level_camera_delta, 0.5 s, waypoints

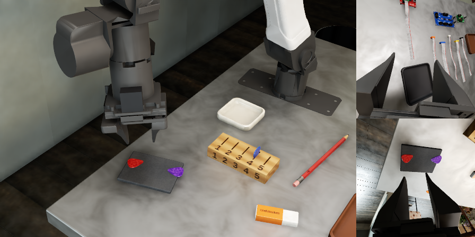R -48 498 585, 8 98 -21, 100 -7 5, 37. L 657 462 231, -74 65 -18, -49 -33 81, 75. Camera 1275, 1 62 78, 100 -2 0

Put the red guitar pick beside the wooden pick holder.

R486533504521482513500
